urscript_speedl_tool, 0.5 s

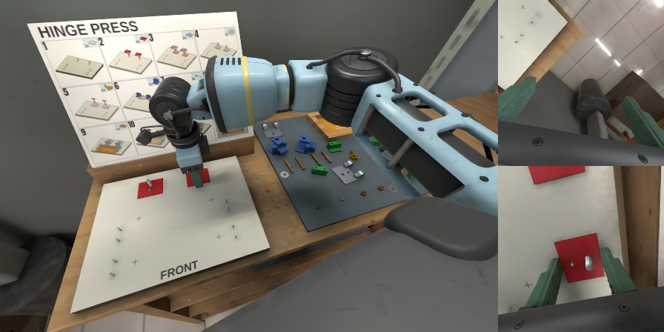R -138 384 314, 0 100 0, -30 0 95, 49. L -394 178 38, 0 100 -1, -65 0 -76, 110. Base. Head -25 48. Camera 419, 0 74 67, 100 0 0

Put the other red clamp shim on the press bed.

speedl(in_tool([0.000, 0.000, 0.001, 0.00, 0.00, 0.00]), a=5) # right
rq_move(117) # right
speedl(in_tool([0.000, 0.000, 0.000, 0.00, 0.00, 0.00]), a=5) # left
rq_move(0) # left
set_base([0.000, 0.000, 0.000])
set_head([0.00, 0.00])
